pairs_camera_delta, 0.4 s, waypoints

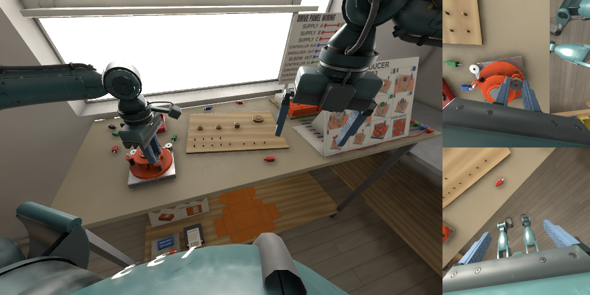R 181 -28 330, 0 73 68, 97 18 -19, 110. L -190 21 456, 1 73 68, -11 68 -73, 24. Base. Camera 425, 0 -73 -68

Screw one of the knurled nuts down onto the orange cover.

L: position x=+0 y=+1 z=+1 rotation rx=+0.0 ry=+0.1 rz=+0.1 grip=-5 | base forward=+0 left=+0 turn_left=+0.1
